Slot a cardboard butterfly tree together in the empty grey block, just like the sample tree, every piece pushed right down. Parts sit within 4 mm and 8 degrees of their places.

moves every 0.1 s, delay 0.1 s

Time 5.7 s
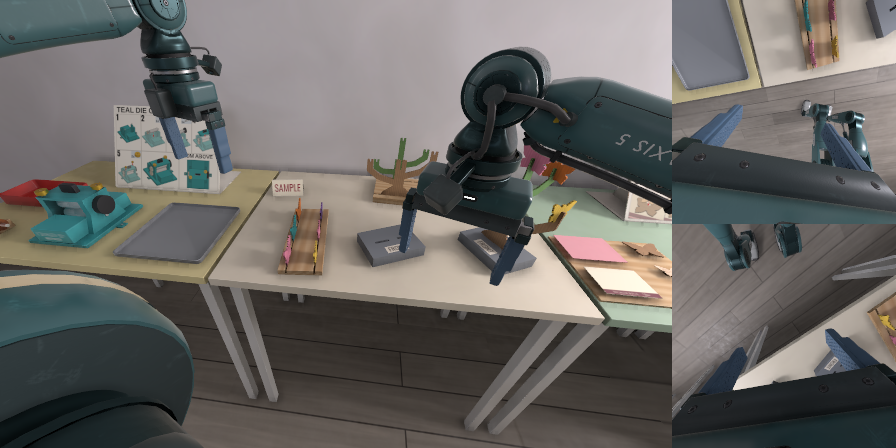C536 R539566317500600500414500551110e592529268 L441547361501600500586500449110e398505301 E531536

hold
R500498500 L500498500
R500491500e500491500 L500491500e500491500
R500483500e500482500 L500483500e500482500
R500476500e500477500 L500476500e500477500
R500473500e499476500 L500473500e501476500
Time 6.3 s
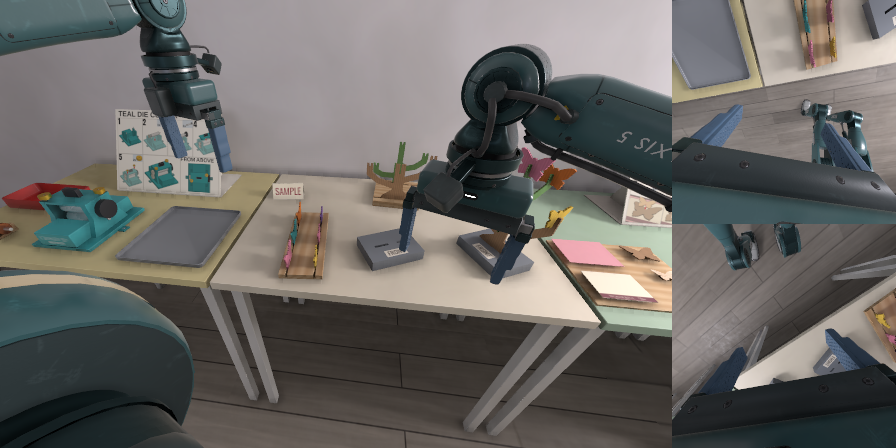C536 R539565317500600500414500551110e592529268 L441547361501600500586500449110e398504301 E531536

R500475500e499476500 L500474500e501476500
R500477500e500477500 L500477500e500477500
R500478500e500478500 L500478500e500478500
R500480500e500480500 L500481500e500479500
R500487500e501484500 L500487500e498483500
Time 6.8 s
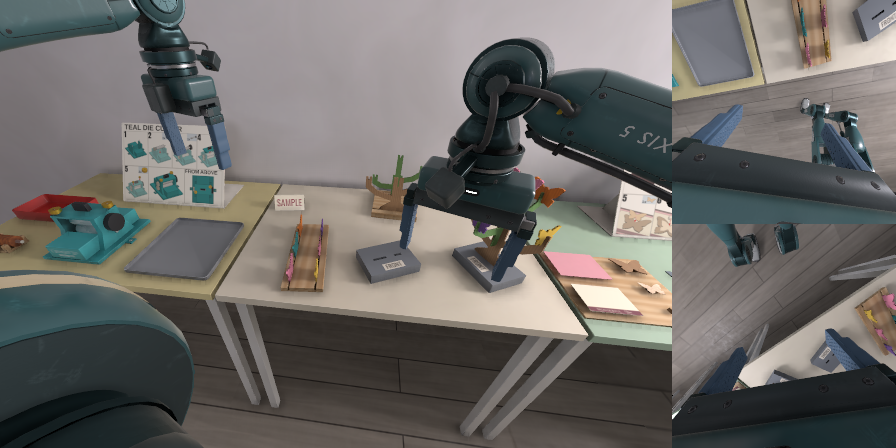C536 R539564317500600500414500551110e592529268 L441545361501600500586500449110e398505301 E531536

hold
hold
hold
hold
hold
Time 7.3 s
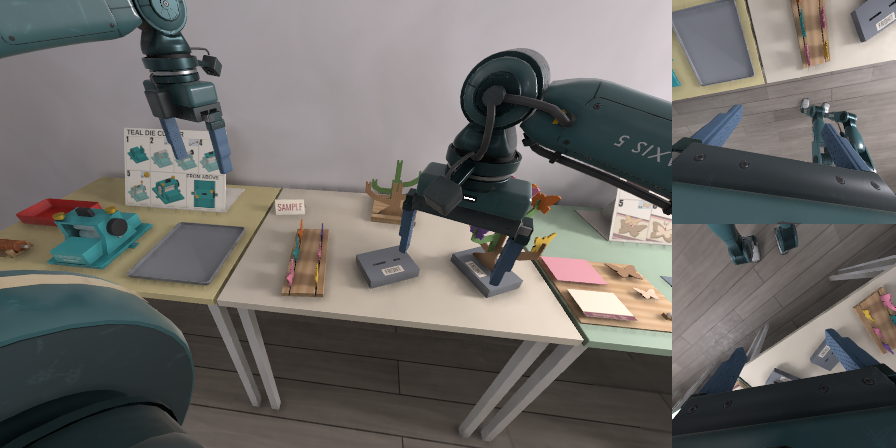C536 R539566317500600500414500551110e592529268 L441547361501600500586500449110e398505301 E531536

B500500501
B501498505
B503496511
B505493519
B507491526
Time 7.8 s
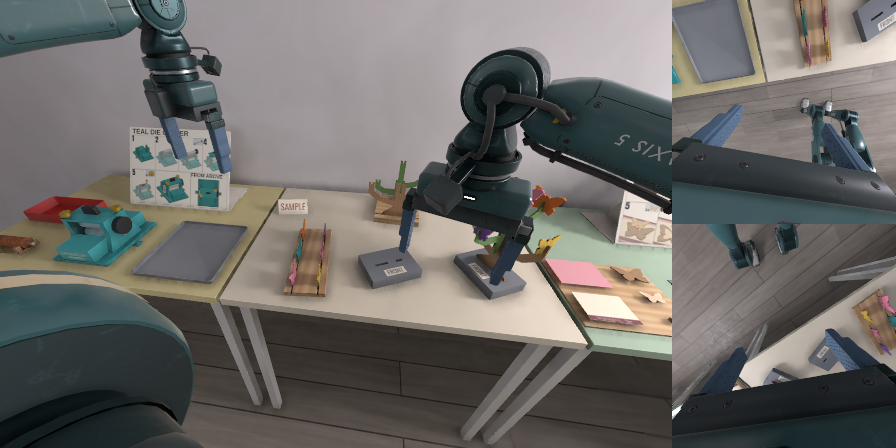C536 R539566317500600500414500551110e592529268 L441547361501600500586500449110e398505301 E531536

B509488533
B512486540
B513483546
B515481553
B516480558
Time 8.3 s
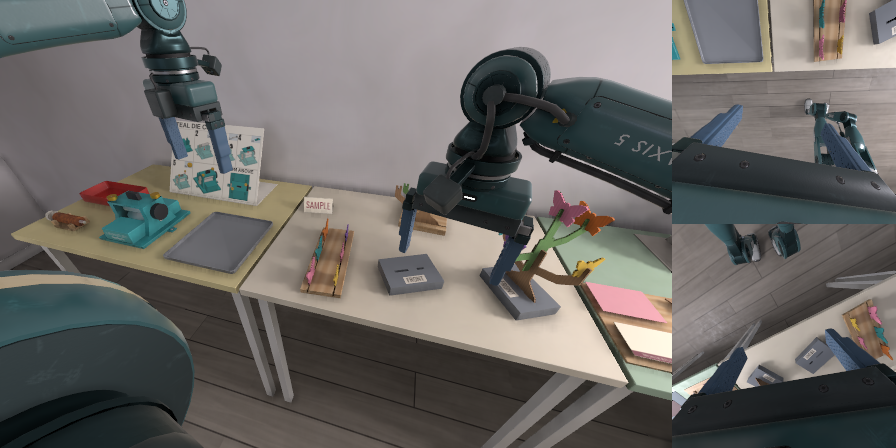C536 R539566317500600500414500551110e592529266 L441547361501600500586500449110e398505302 E531536

B518478564
R500500500 B520477568
B521475572
B522474575
B523473580
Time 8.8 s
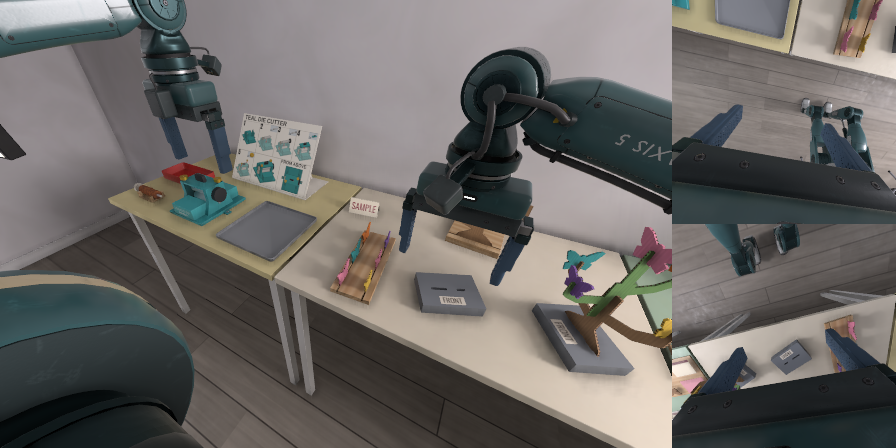C536 R539566317500600500414500551110e592529268 L441547361501600500586500449110e398505301 E531536

B524472582
B524471584
B524471585
B525471585
B525471585
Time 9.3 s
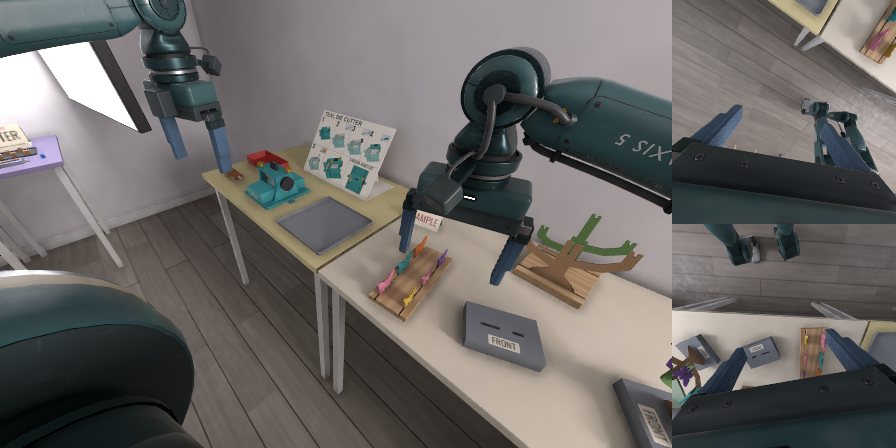C536 R539566317500600500414500551110e592529265 L441547361501600500586500449110e398505304 E531536

B525471585
B524472583
B524473581
B523473578
B522474576
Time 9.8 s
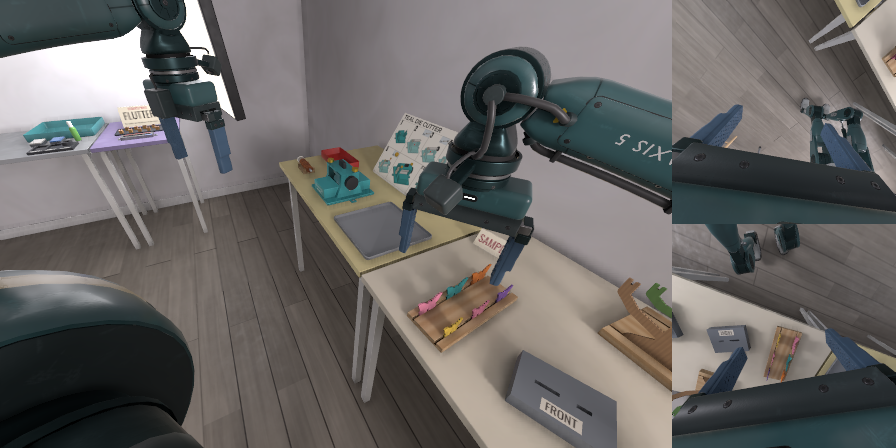C536 R539566317500600500414500551110e592529265 L441547361501600500586499449110e398505303 E531536

B520475571
B519477567
B518479562
B516480558
B514482552
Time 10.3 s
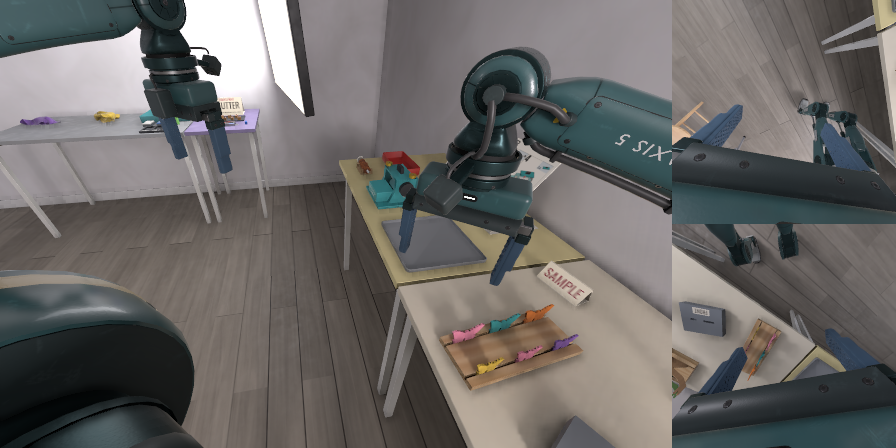C536 R539566317500600500414500551110e592529266 L441547361501600500586500449110e398505303 E531536

B513484546
B511486539
B509488532
B507491525
B505494518
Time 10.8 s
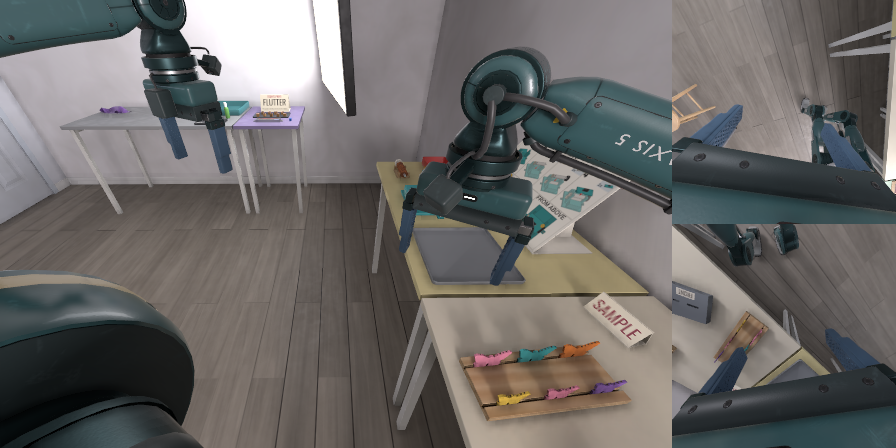C536 R539566317500600500414500551110e592529267 L441547361501600500586500449110e398505301 E531536

B502497511
hold
hold
hold
hold
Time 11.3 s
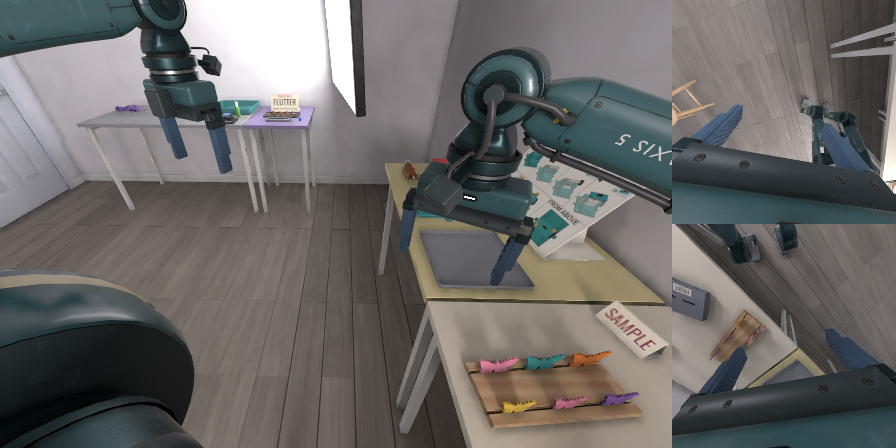C536 R539566317500600500414500551110e593529268 L441547361501600500586500449110e398505301 E531536

E497500
E482502
E456506
E423511
E393515
E367518
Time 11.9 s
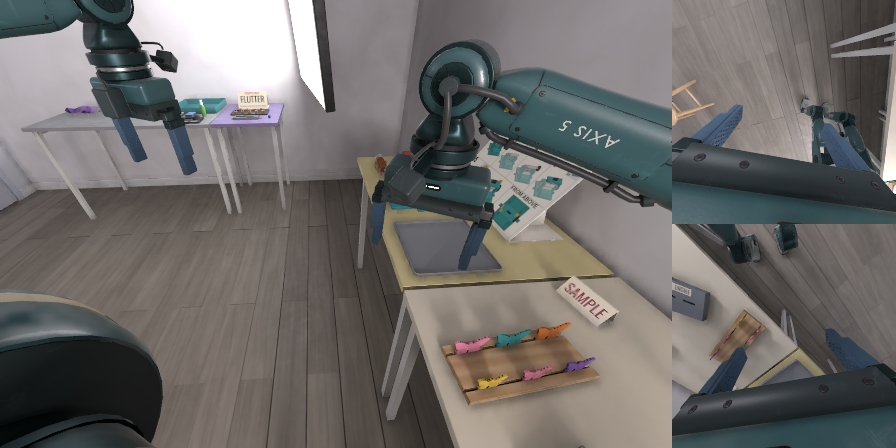C538 R525565322500600500407500538110e585529282 L422547351501600500593500462110e388504285 E522537

E351520
E343521
E345521
E357519
E377517
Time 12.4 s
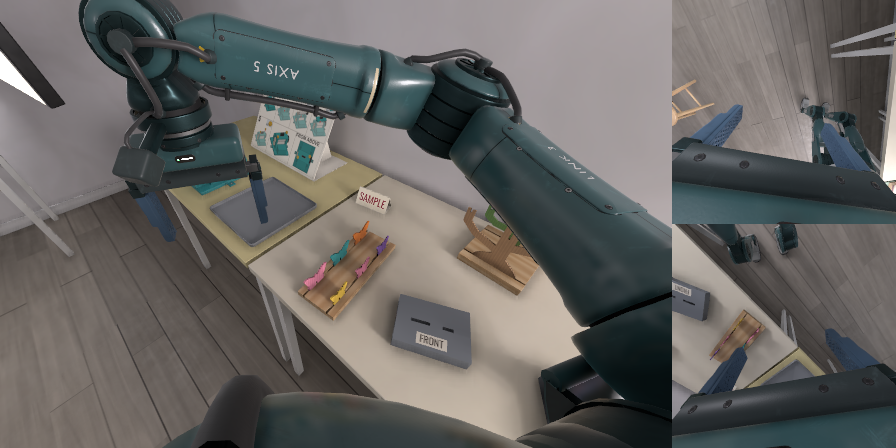C544 R453563314500600500407500463110e524526327 L358544263500600501593500537110e380502192 E478543

E406513
E440508
hold
hold
hold
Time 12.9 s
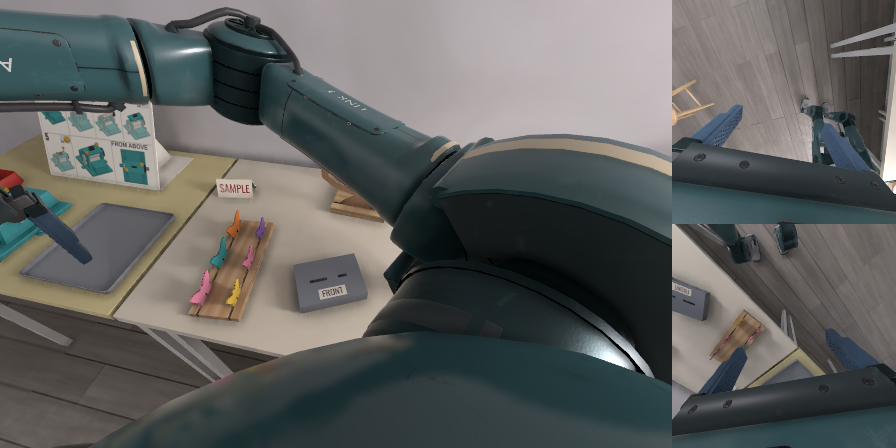C547 R418562283500600500436500424110e476525328 L359543193500600501565500576110e411501141 E450547

hold
hold
hold
R505501506500508500460e507492506
R510503512500516500460e514489512
R517504520500519500460e520495519
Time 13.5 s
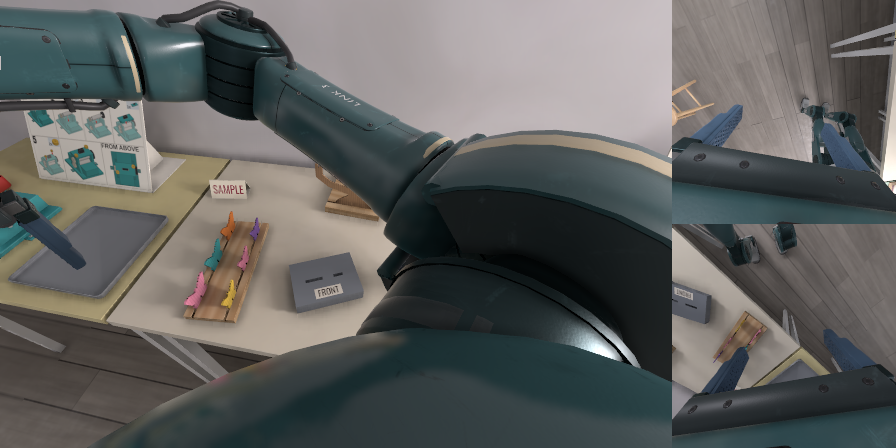C547 R418562283500600500433500425105e475524328 L359543192500600501564500577110e413501140 E449547

R522506526500519500460e525502524
R525507529500519500460
R525507530500519500460
R525507530500519500461
R525507530500519499500
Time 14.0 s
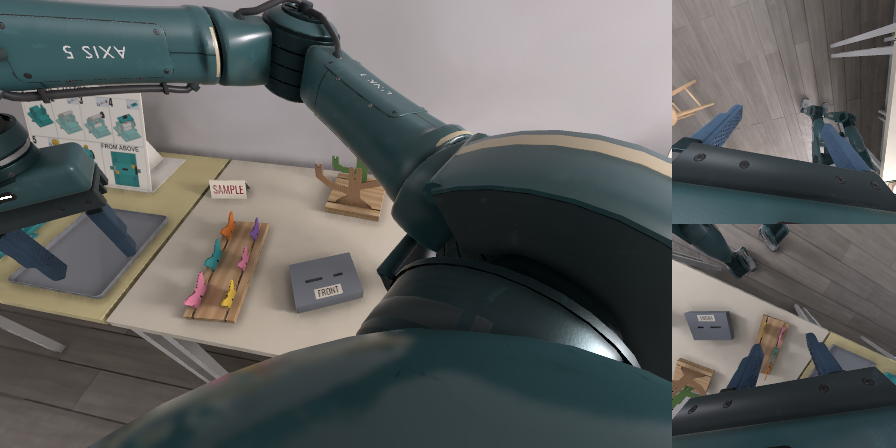C547 R430565296500600500412500453060e489524340 L359543192500600501564500577110e413501140 E449547

R525507530500519499500
R526507530500519500500
R525507530500519500500
R525507530500519499500
R525507530500519499500
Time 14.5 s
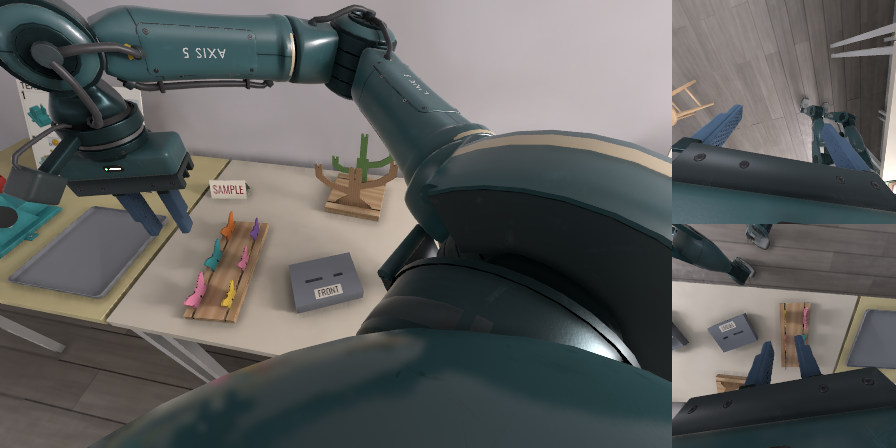C547 R445569314500600500400500491030e507527350 L359543192500600501564500577110e413501140 E449547

R525507530500519500500
R525507530500519500500e537503507
R525508531500519500500e538502505
R525507530500519500500
R525507530500519500500
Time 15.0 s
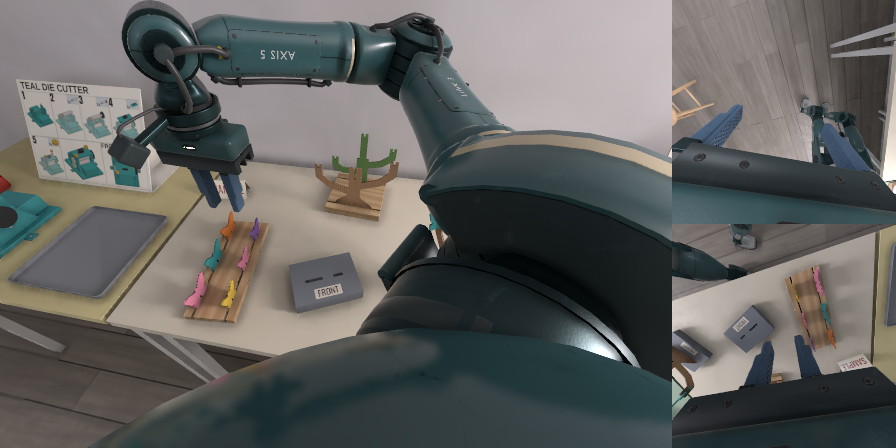C547 R457573328500600500403500523030e526530355 L359543192500600501564500577110e413501140 E449547

R525507530500519499500
R525508530500519499500
R525508530500519500500
R525508530501519500500
R525508530501519500500
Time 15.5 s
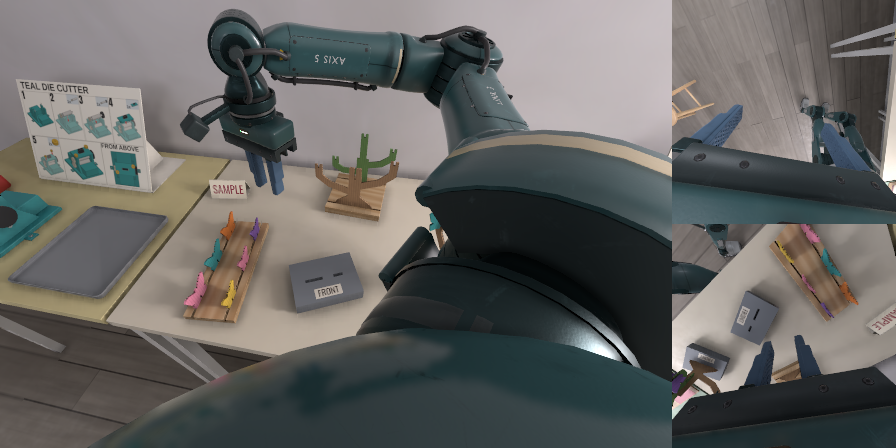C547 R470577344500600499417500555030e544533354 L359543192500600501564500577110e413501140 E449547

R525508529500519500500
R525508530500519500500
R525508530500519500500
R525508530500519499500
R525509530500519499500
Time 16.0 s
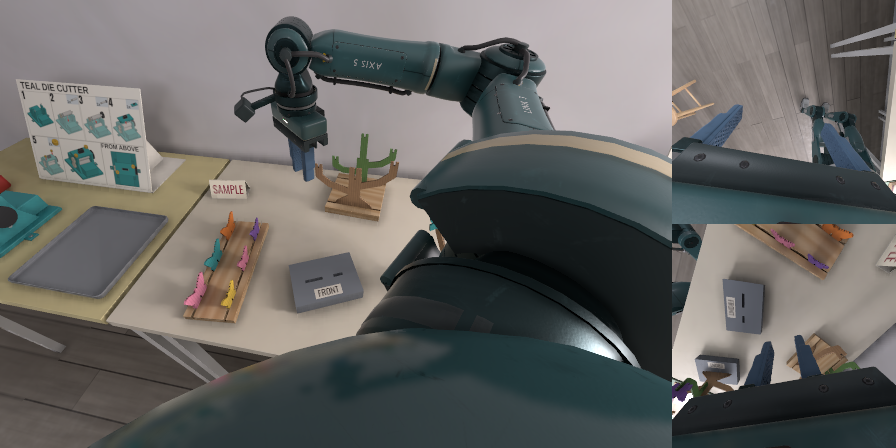C547 R485582362500600500444500583030e558536351 L359543192500600501564500577110e413501140 E449547

R525509530500519500500
R524509529501518500500
R524510529501519500500
R524511529500519500500
R525511530500519500500
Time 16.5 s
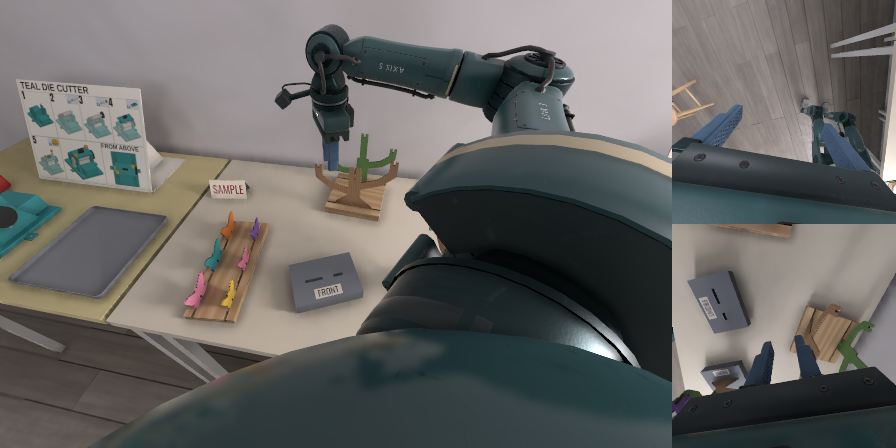C547 R499587378500600500476500597030e566537348 L359543192500600501564500577110e413501140 E449547

R524512529500519500500
R523513527500519500500
R520514524501519500500
R514514518501519500500
R508512510500517500500
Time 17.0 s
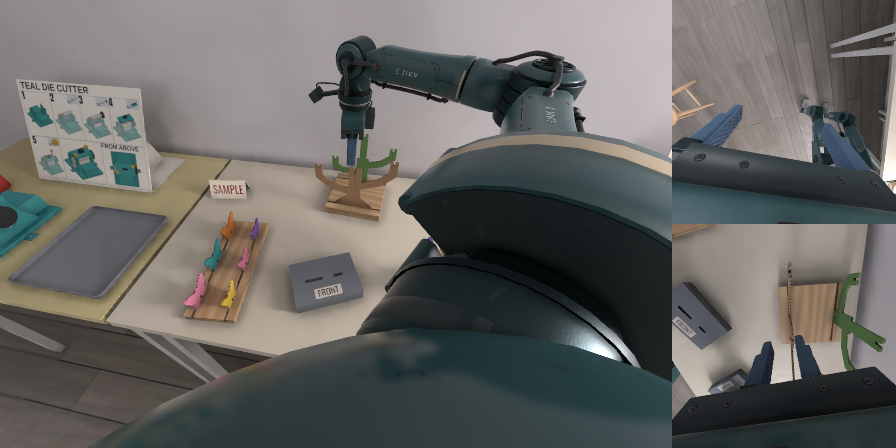C547 R511594392500600500512500599030e569538346 L359543192500600501564500577110e413501140 E449547

R504507504500511500500
hold
hold
hold
R501506500
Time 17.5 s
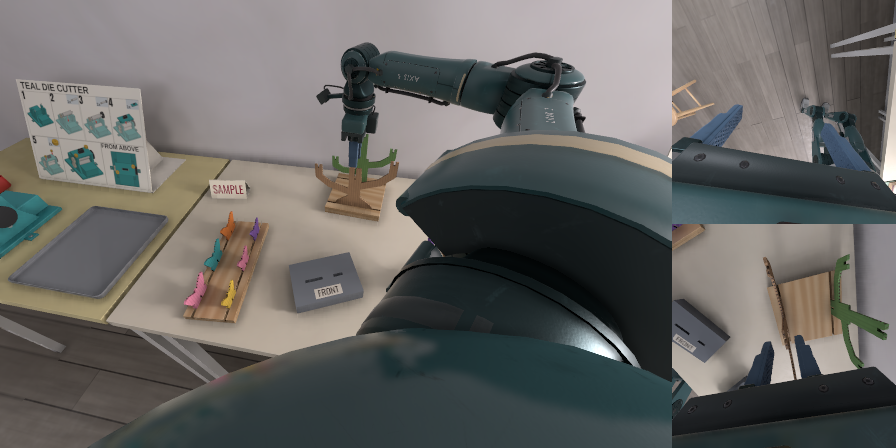C547 R512596394500600500525500597030e570539346 L359543192500600501564500577110e413501140 E449547

R502512500
R503520500
R502523500
R500522500
R499517500
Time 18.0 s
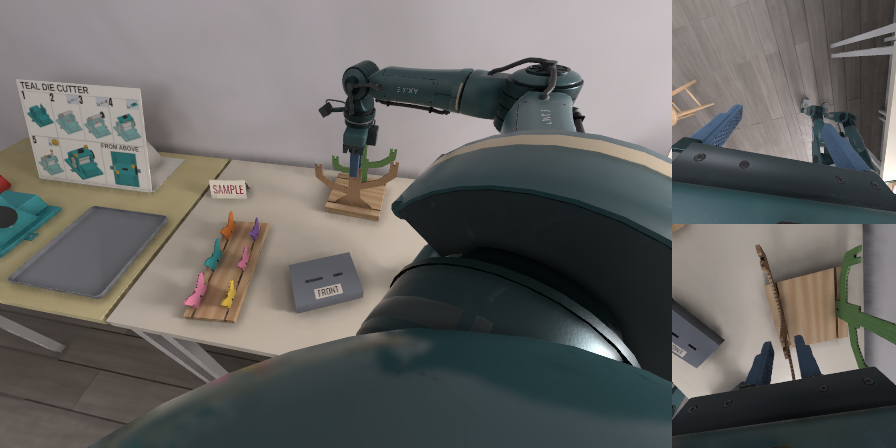C547 R513605394500600500525500597030e570540346 L359543192500600501564500577110e413501140 E449547

R500509500
hold
R500500500
R500500500500500500470
hold
hold
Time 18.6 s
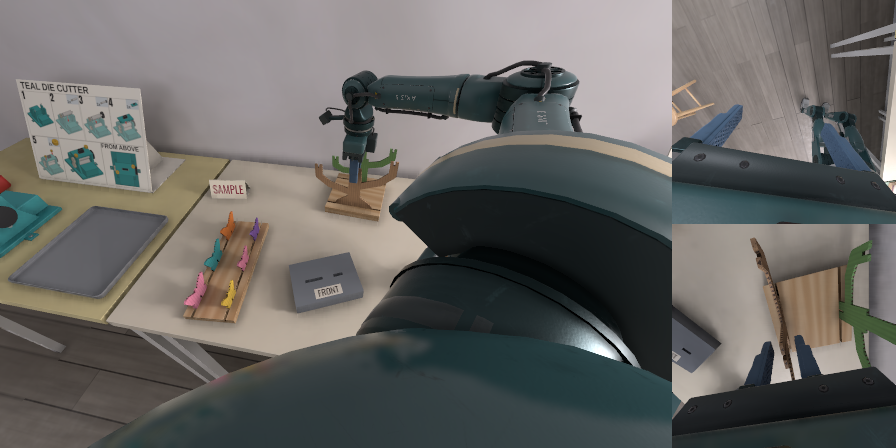C547 R513608394500600500525500597030e569541346 L359543192500600501564500577110e413501140 E449547

hold
hold
hold
hold
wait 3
R500494500
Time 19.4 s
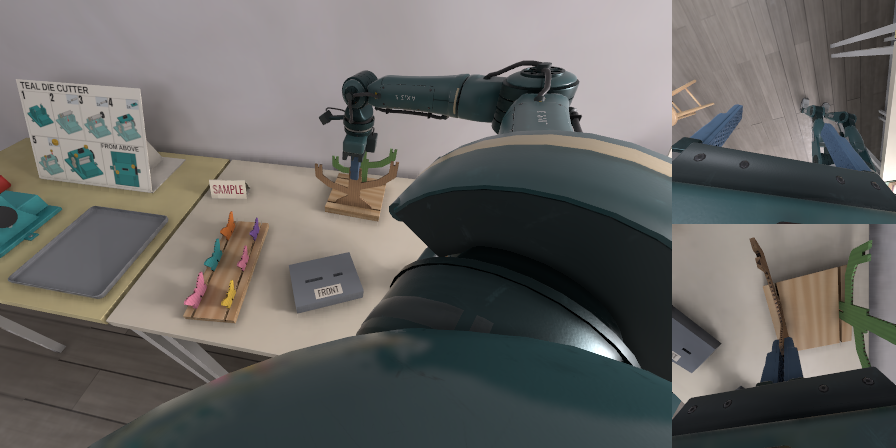C547 R513608394500600500525500597003e569541346 L359543192500600501564500577110e413501140 E449547

R500487500
R500480499500498500500
R499475496500496500500
R497469488500494500500
R494465479500493499500
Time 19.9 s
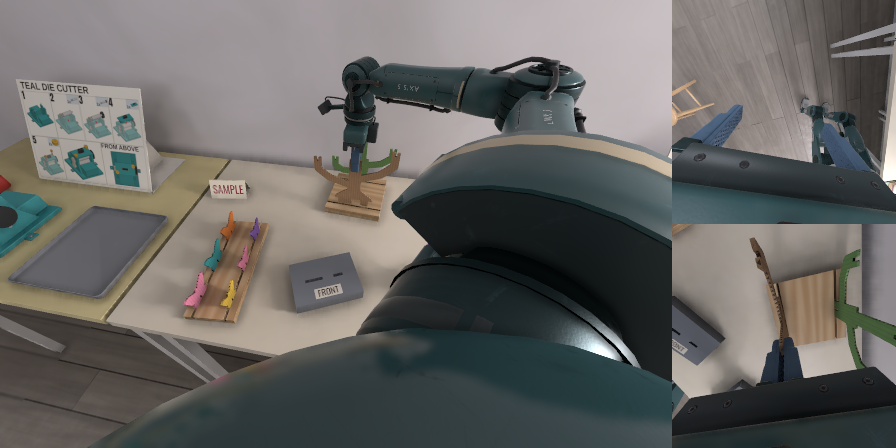C547 R513601393500600500522500598003e570540345 L359543192500600501564500577110e413501140 E449547

R490467468500492499500
R488472459500492500500
R487480454499492500500
R485487451499492500500
R485495450499492500500
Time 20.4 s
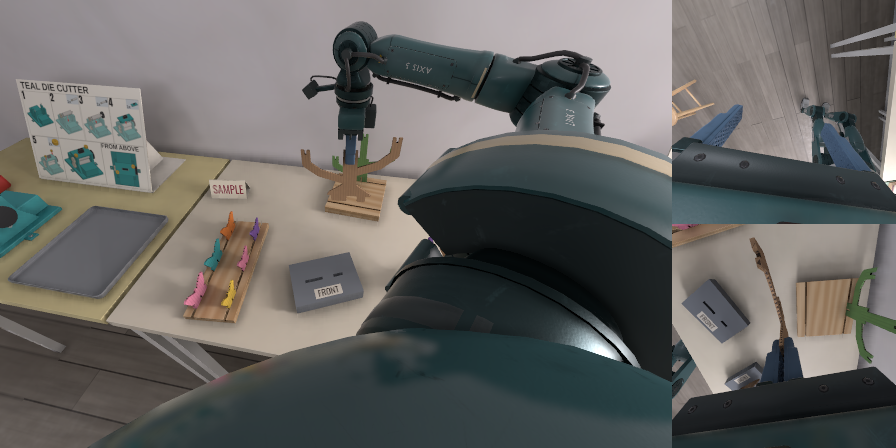C547 R507585375500600501508499600003e575538343 L359543192500600501564500577110e413501140 E449547

R484501448499492500500
R485507449499492500500
R485512450499492500500
R485518453499492500500
R486522457499492500500e487500508 Le500500500
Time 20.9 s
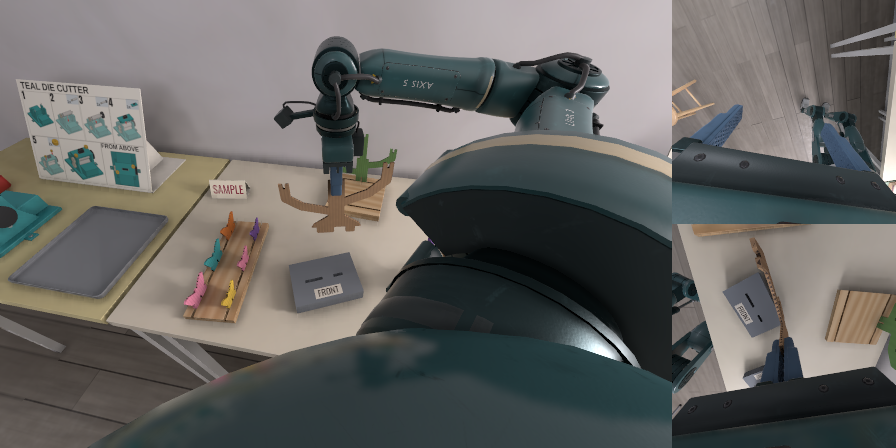C547 R499586349500600501493499600003e574538343 L359543192500600501564500577110e413501140 E449547

R489523466500492500500
R492521476500492501500
R496519484499492500500
R498515492499493500500
R499508497500496500500
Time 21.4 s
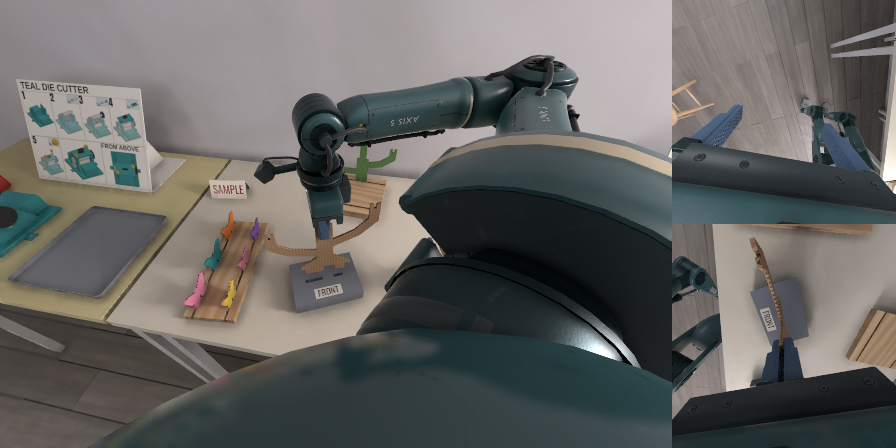C547 R494597332500600500478500598003e568539347 L359543192500600501564500577110e413501140 E449547

hold
R500500500
hold
hold
R500502501
R499504501
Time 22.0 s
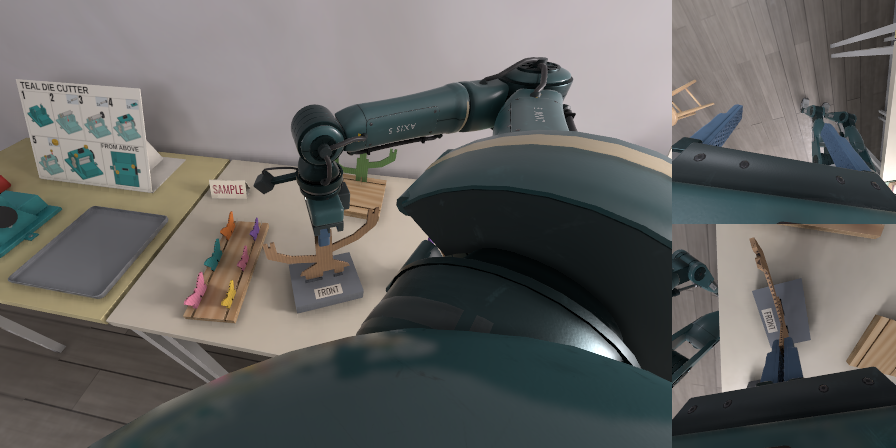C547 R494599331500600500475500597003e567539347 L359543192500600501564500577110e413501140 E449547

R499504501499499501500
R499504500
R500504500
R500505500
R500505500
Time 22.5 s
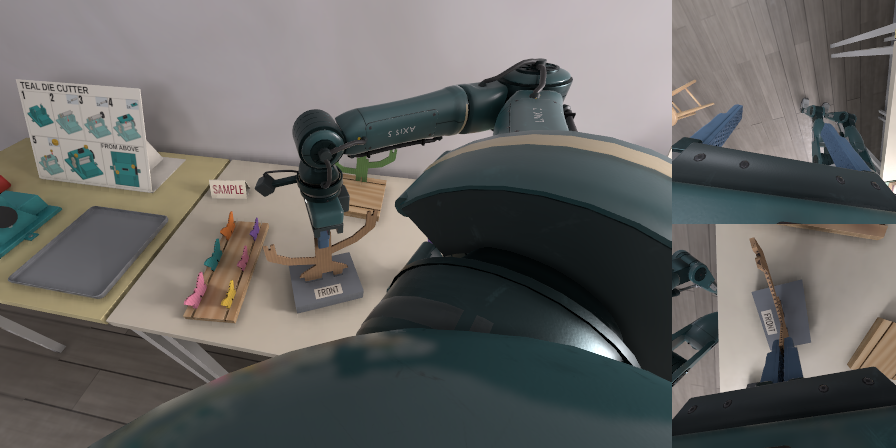C547 R494601332499600500474500597003e567540347 L359543192500600501564500577110e413501140 E449547

R500505500
R500505500
R500505500
R500505500
R500505500
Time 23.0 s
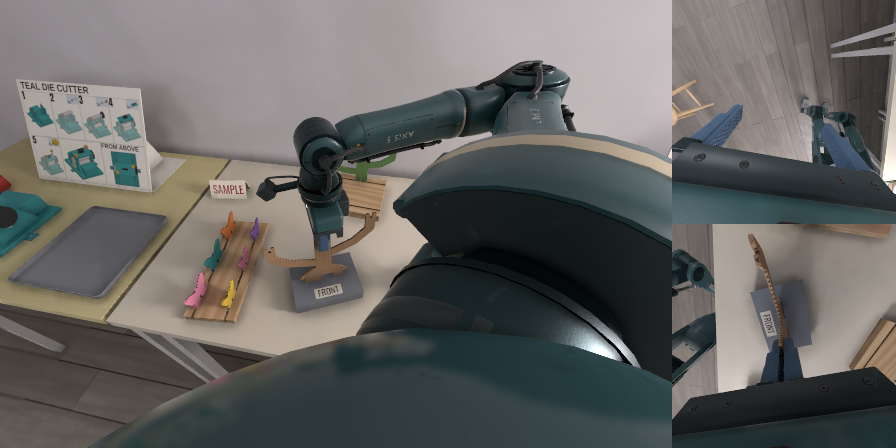C547 R494604332499600500474500597004e567540347 L359543192500600501564500577110e413501140 E449547

R500505500
R500505500
R500505500
hold
hold
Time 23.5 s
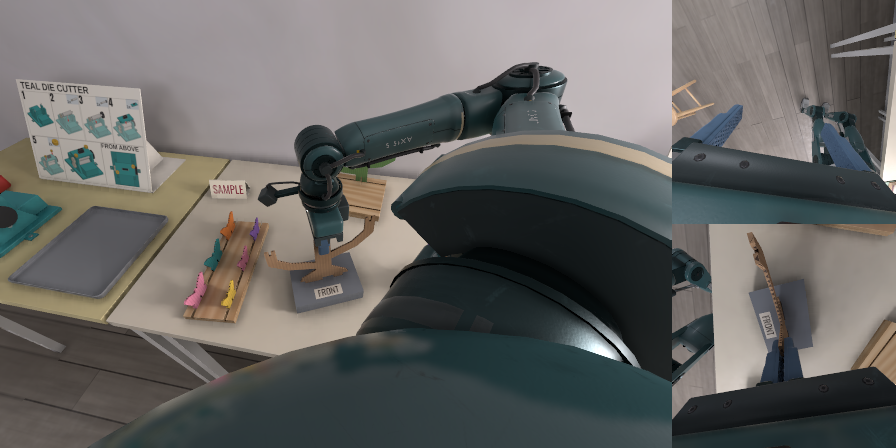C547 R494607332499600500474500596003e567541347 L359543192500600501564500577110e413501140 E449547

R500499500
hold
hold
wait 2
R501500501500501501500
R501501501
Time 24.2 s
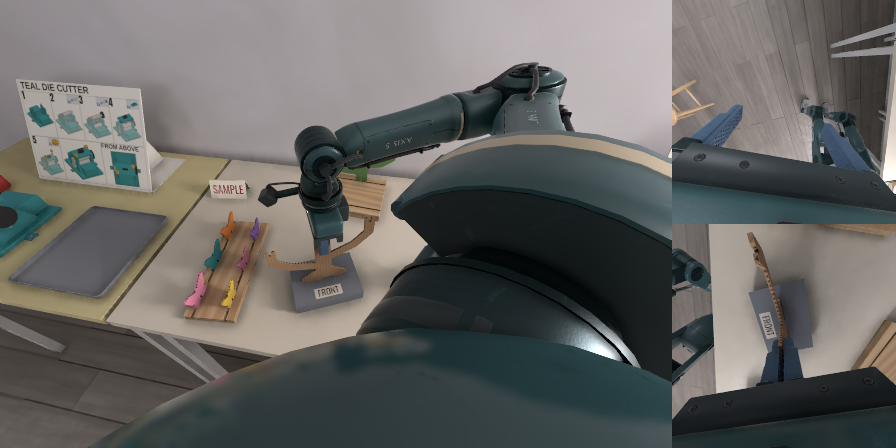C547 R494607332499600500474500596003e567541347 L359543192500600501564500577110e413501140 E449547

R500503500
R500504500
R500504500
hold
R500500500
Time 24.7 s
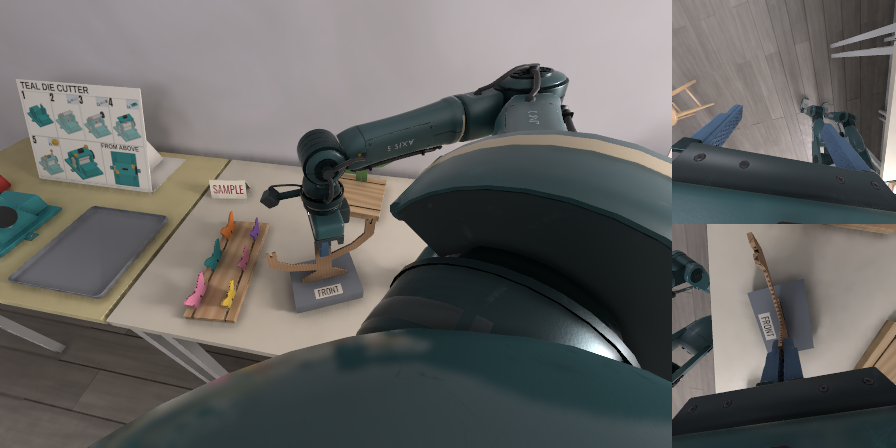C547 R494608332498600500475500597003e567541347 L359543192500600501564500577110e413501140 E449547

hold
hold
R500500500500500500526
hold
hold
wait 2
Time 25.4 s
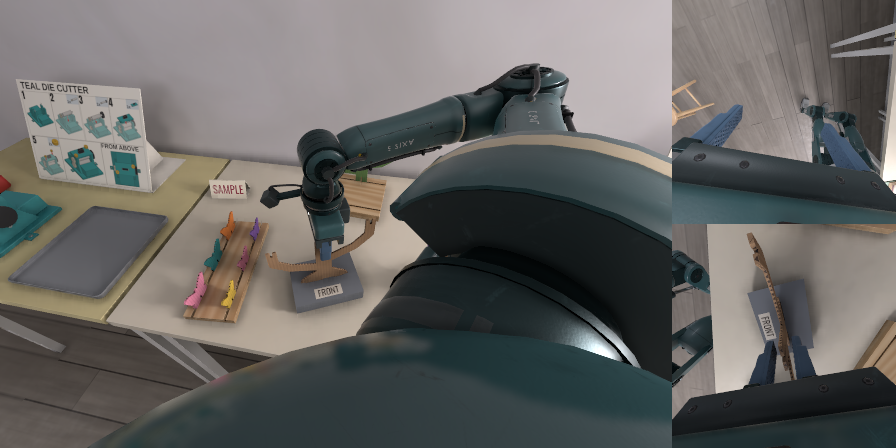C547 R494608332498600499475500597027e567541347 L359543192500600501564500577110e413501140 E449547

hold
hold
hold
hold
R500492500
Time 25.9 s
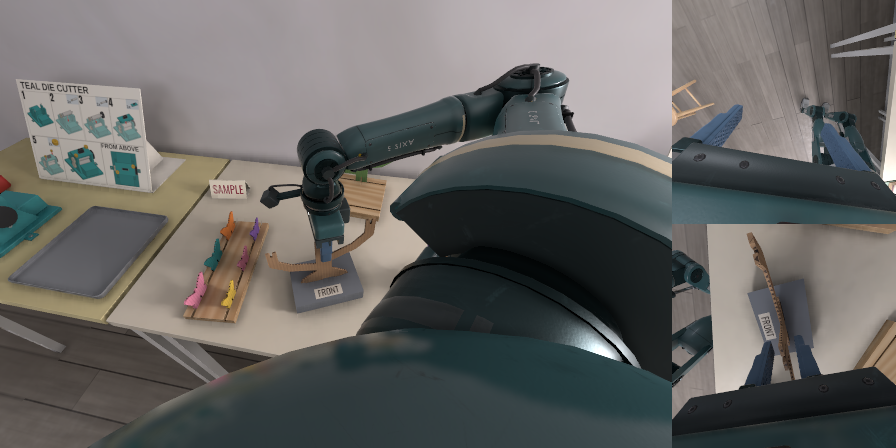C547 R494608332498600499475500597029e567541347 L359543192500600501564500577110e413501140 E449547

R500484500
R501473502500502500500
R502465505500503500500
R504458514500505500500
R507458524500506499500
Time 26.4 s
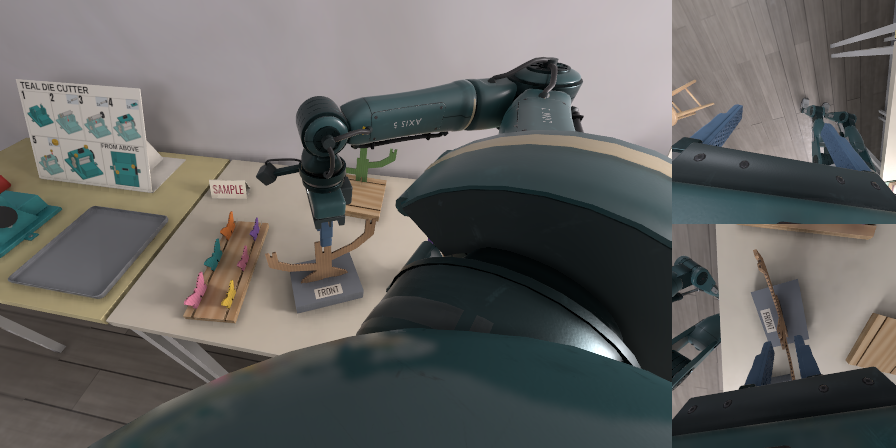C547 R494597333498600500477500597029e569539346 L359543192500600501564500577110e413501140 E449547

R510464535500506499500
R513473543500506499500
R514481549500507500500
R515488551500507500500
R515493553500506500500
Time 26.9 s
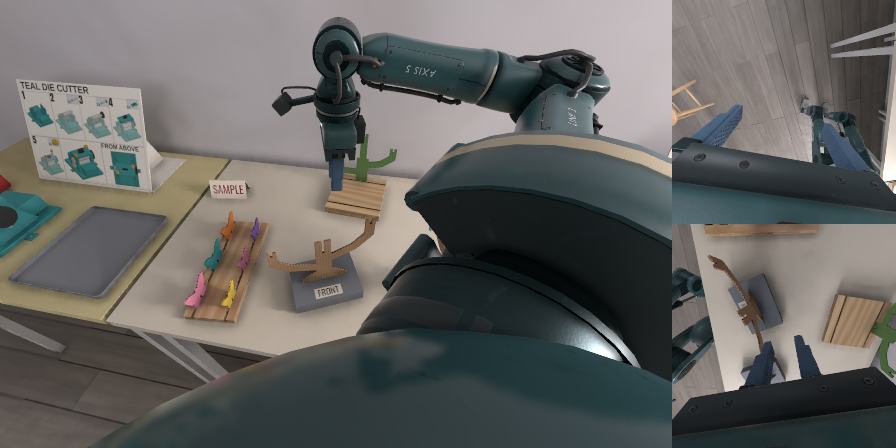C547 R501579355498600499490501599029e574537343 L359543192500600501564500577110e413501140 E449547

R515497553500506499500
R515499553501507499500
R515502553501507499500
R515504553501506500500
R515506552501506500500e487497507 Le500500500
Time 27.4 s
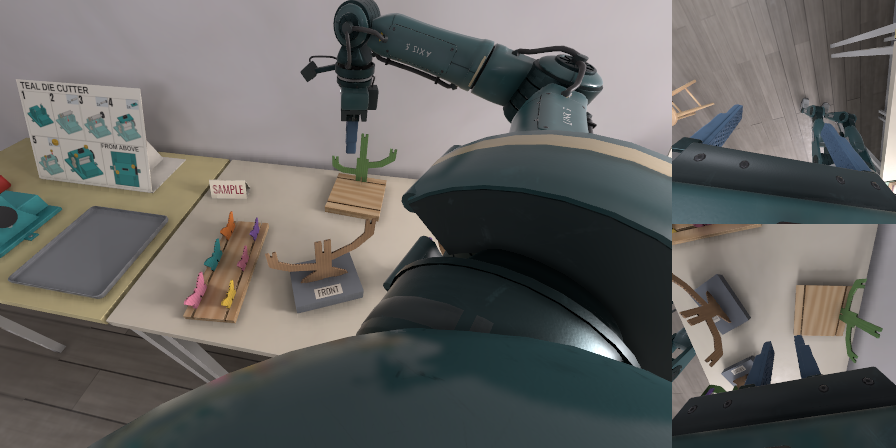C547 R509578383499600499502501600029e573537344 L359543192500600501564500577110e413501140 E449547

R515508552501506499500
R514509553501507499500
R514513551501506499500
R513514549501506500500
R511515541501506500500
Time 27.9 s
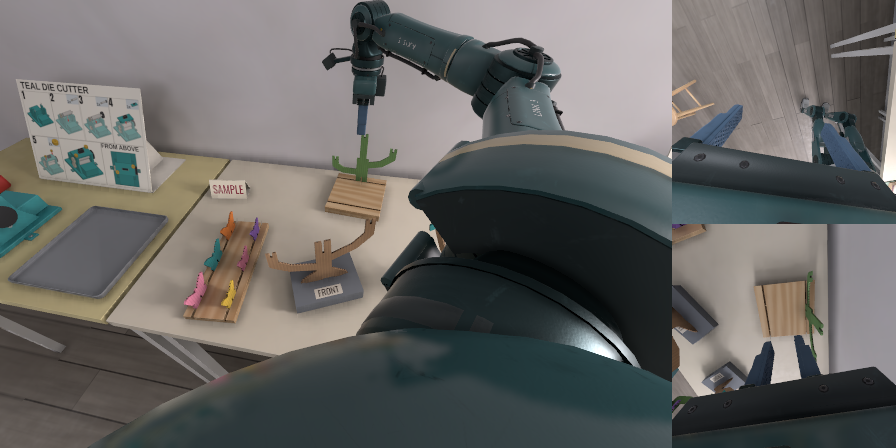C547 R517583410499600499513502599029e562536349 L359543192500600501564500577110e413501140 E449547

R509515532501507499500
R506515522502507499500
R502513513502506499500
R500508506
R500503502
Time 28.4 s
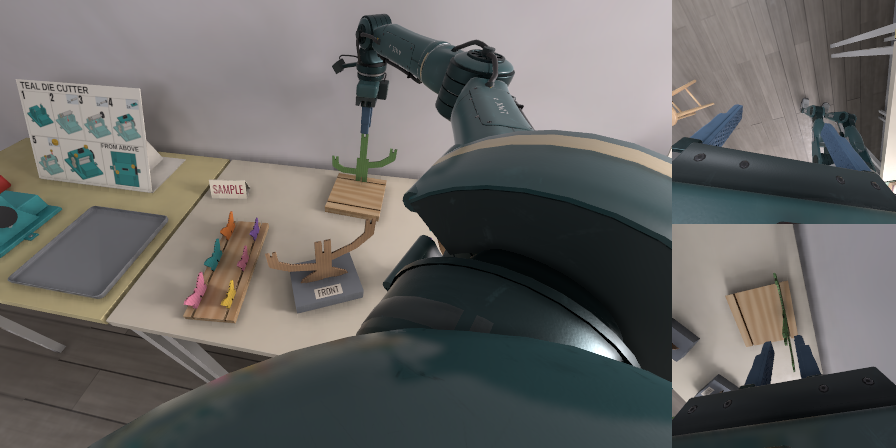C547 R521590422499600499524501597029e550538353 L359543192500600501564500577110e413501140 E449547

hold
hold
R500505500500501500500
R500511500
R499518500
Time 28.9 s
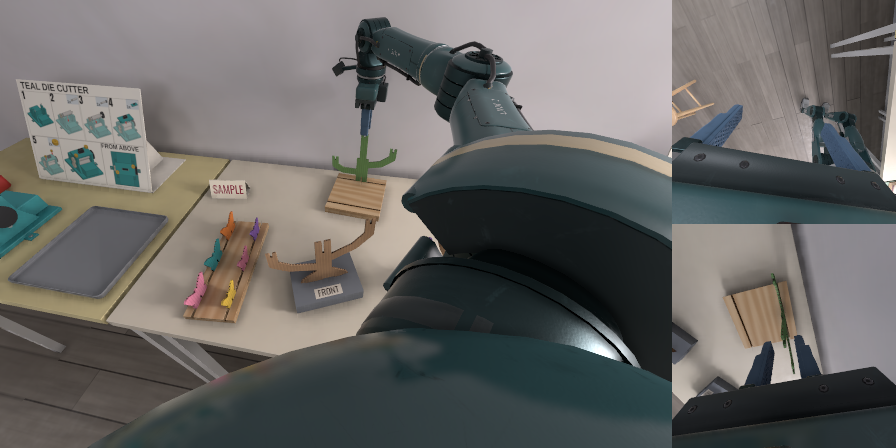C547 R521592423500600500525500597029e549538353 L359543192500600501564500577110e413501140 E449547

R499521499
R500519499
R500515500
R500509500
hold
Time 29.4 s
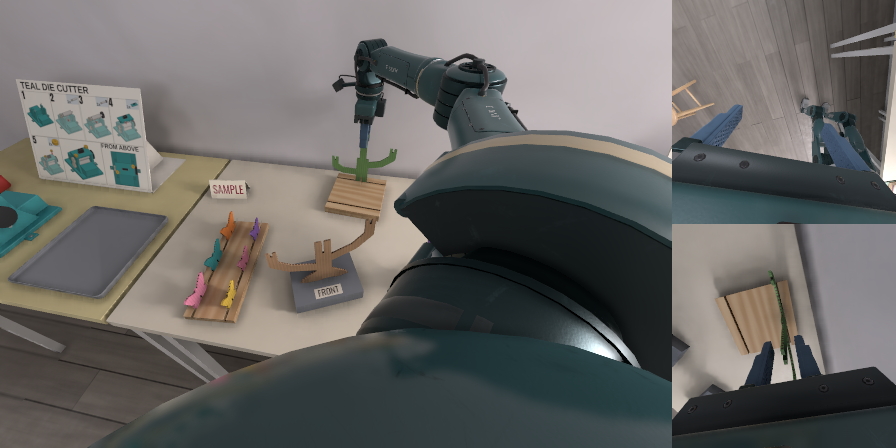C547 R521601422500600500525500597029e549542353 L359543192500600501564500577110e413501140 E449547

hold
R500500500500500500470
hold
hold
hold
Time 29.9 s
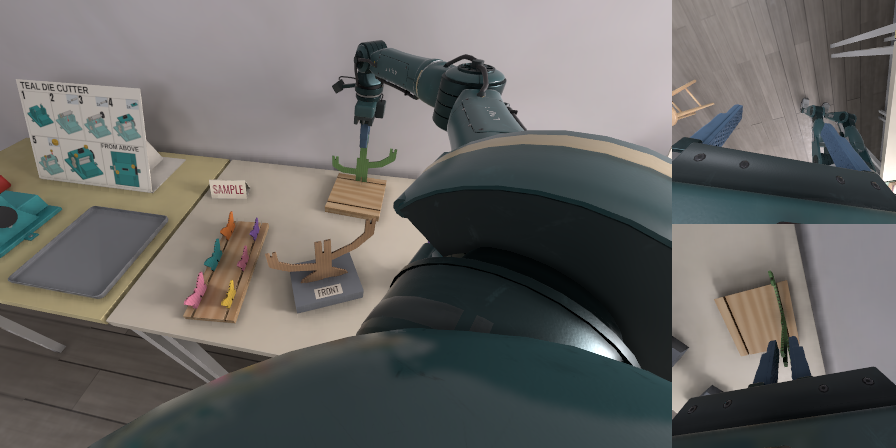C547 R521601422500600500525500597011e549542353 L359543192500600501564500577110e413501140 E449547

hold
hold
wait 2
R500493500
R500485500500499500500
R500477499501495500500
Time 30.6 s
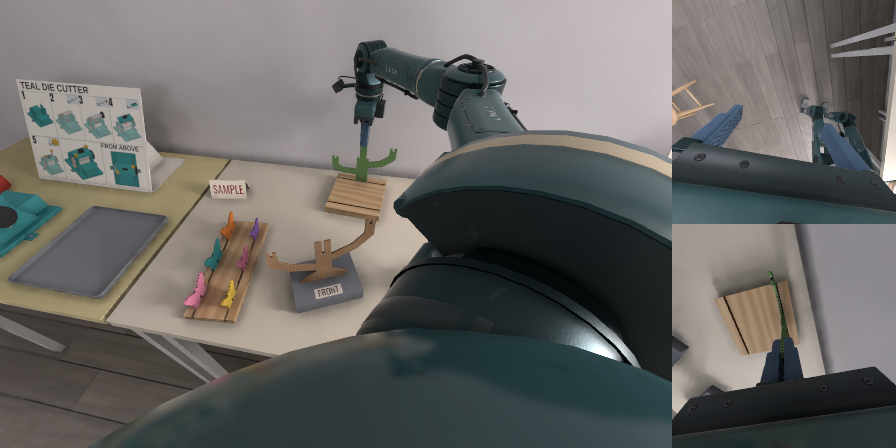C547 R521600422500600500525500597004e549541353 L359543192500600501564500577110e413501140 E449547

R499473498500490500500
R496468495500485500500
R492466491500482500500
R490466485500481500500
R487469481500481500500
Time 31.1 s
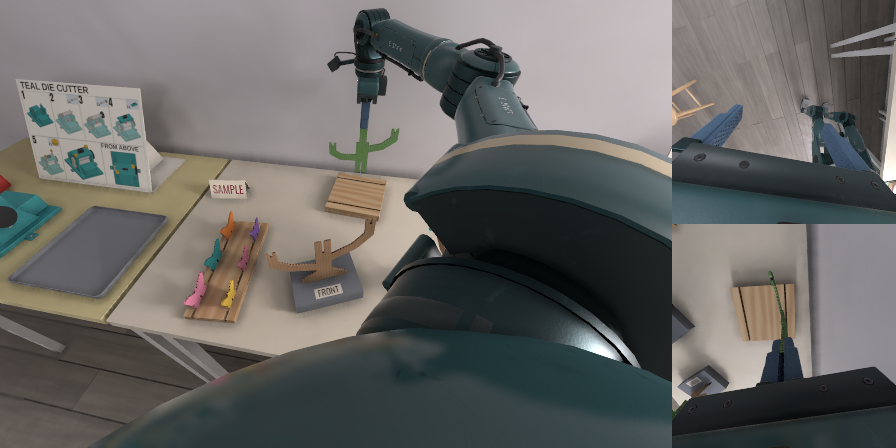C547 R519587421500600501508499600004e552537353 L359543192500600501564500577110e413501140 E449547

R486473477500481500500
R484476475499481500500
R484479472499481500500
R484482470500481500500
R485483469500481500500
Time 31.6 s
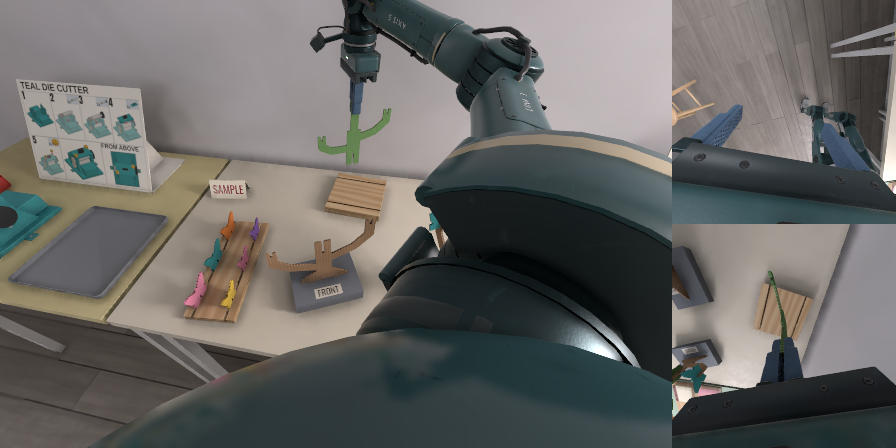C547 R512572410499600501473499596004e557534351 L359543192500600501564500577110e413501140 E449547

R485485468499481500500
R485487467499481500500e506495497
R486488466499481500500
R487489465499481500500
R487490465500481500500
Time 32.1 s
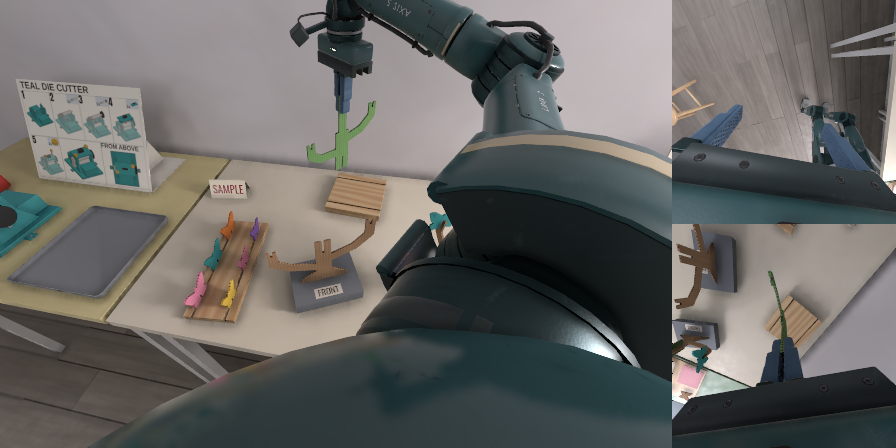C547 R503563391499600501438499579004e561532349 L359543192500600501564500577110e413500140 E449547

R489492464500481500500
R490493464499482500500
R491493463499481500500
R491494463499481500500
R492495463500481500500
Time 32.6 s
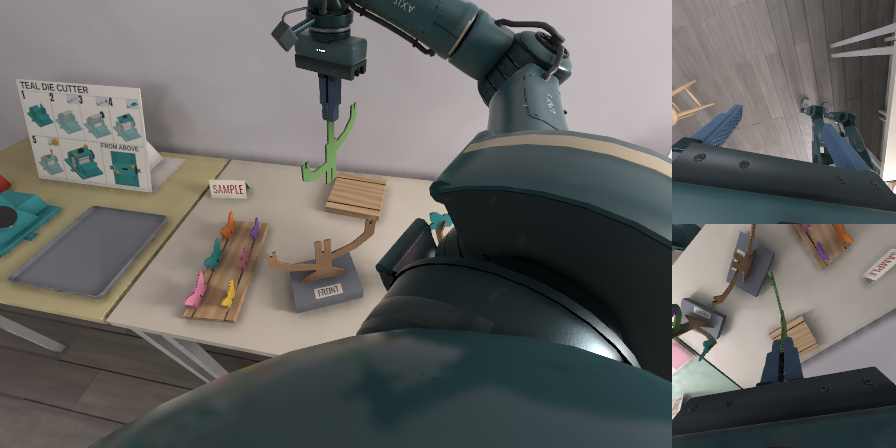C547 R497559371499600500415499552004e563532349 L359543192500600501564500577110e413500140 E449547

R493496462500481500500
R495496462499481500500
R496497462499481499500
R497499462499481500500
R498501462499481500500
